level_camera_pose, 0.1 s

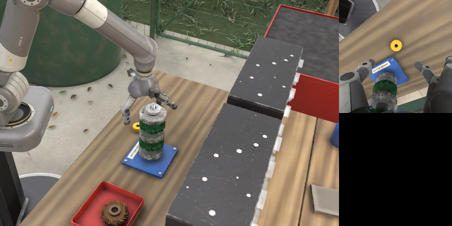R -41 906 1076, 0 100 -1, 84 1 55, 106, tips 0 -67 176, 30 125 157, 0 63 178, -30 124 157. Camera 1012, 4 64 77, 100 -7 0
R490727519500600499584501555106t500500500i500500500m500500500r500500500

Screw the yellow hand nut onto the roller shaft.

R487735525500600500574500567107
